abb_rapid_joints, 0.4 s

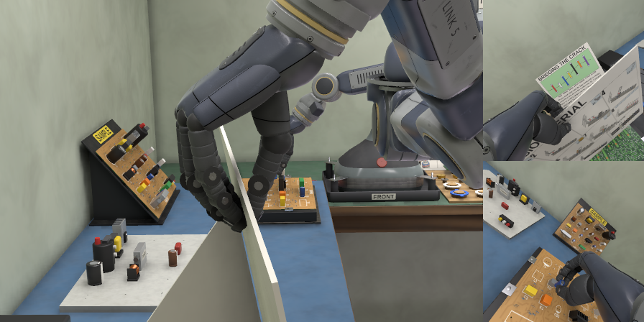R joints 93 93 -102 95 106 -38 -21, 458 -433 115, 8 2 -100, 97 25 8, 3, tips 15 38 124, 23 57 125, 6 55 125, -10 43 56, -22 42 51. L joints 104 102 -40 33 85 -110 -46, 170 715 377, -3 -10 -99, -97 -24 5, 0, tips 15 -39 124, 20 -52 125, 5 -50 124, -12 -48 121, -28 -50 109. Torso joints 534. Base. Camera 7 1209 531, 30 -93 -22, -95 -30 -3
T_ROB_R: MoveAbsJ [93.5,93.1,-101.7,95.3,106.4,-38.1,-21.0], vmax, fine, tool0;
T_ROB_R: g_MoveTo 2.9;
T_ROB_R: Set_thumb [15.4,37.9,124.1];
T_ROB_R: Set_index [23.5,57.2,125.5];
T_ROB_R: Set_middle [5.6,54.5,125.3];
T_ROB_R: Set_ring [-10.1,43.5,55.7];
T_ROB_R: Set_little [-22.0,42.1,50.6];
T_ROB_L: MoveAbsJ [103.7,102.1,-39.6,33.4,85.1,-109.9,-45.7], vmax, fine, tool0;
T_ROB_L: g_MoveTo 0.0;
T_ROB_L: Set_thumb [15.5,-39.3,123.6];
T_ROB_L: Set_index [20.5,-51.7,124.6];
T_ROB_L: Set_middle [5.2,-49.9,123.9];
T_ROB_L: Set_ring [-12.2,-47.9,121.4];
T_ROB_L: Set_little [-27.9,-49.7,109.4];
Set_torso [533.6];
Set_base [0.0,0.0,0.0];

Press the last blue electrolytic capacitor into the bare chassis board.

T_ROB_R: MoveAbsJ [94.5,85.1,-101.1,84.9,109.1,-41.8,-35.5], vmax, fine, tool0;
T_ROB_R: g_MoveTo 0.0;
T_ROB_R: Set_thumb [15.5,51.9,119.1];
T_ROB_R: Set_index [21.6,48.2,122.3];
T_ROB_R: Set_middle [5.5,48.8,122.9];
T_ROB_R: Set_ring [-10.2,43.7,55.6];
T_ROB_R: Set_little [-21.6,42.1,50.5];
T_ROB_L: MoveAbsJ [103.8,101.8,-39.6,33.7,85.1,-109.9,-45.6], vmax, fine, tool0;
T_ROB_L: Set_thumb [18.2,-73.0,104.7];
T_ROB_L: Set_index [18.9,-27.8,111.0];
T_ROB_L: Set_middle [5.0,-40.8,118.7];
T_ROB_L: Set_ring [-11.5,-44.5,119.6];
T_ROB_L: Set_little [-27.8,-49.7,109.4];
Set_torso [535.3];
Set_base [-0.1,-0.2,0.0];
